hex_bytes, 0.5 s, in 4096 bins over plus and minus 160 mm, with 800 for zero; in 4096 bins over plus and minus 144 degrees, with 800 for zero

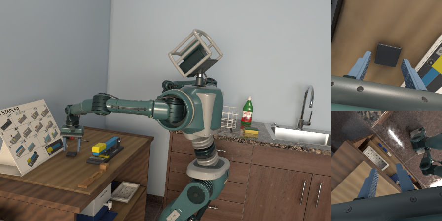R 27 397 1832, -1 100 0, 74 0 -68, 37. L -453 528 1457, 0 100 1, -100 0 -8, 62. Base. Camera 577, 2 19 98, 100 -9 0

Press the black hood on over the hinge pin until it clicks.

800800800800800800A9080A80C91C8008008006F4800800800
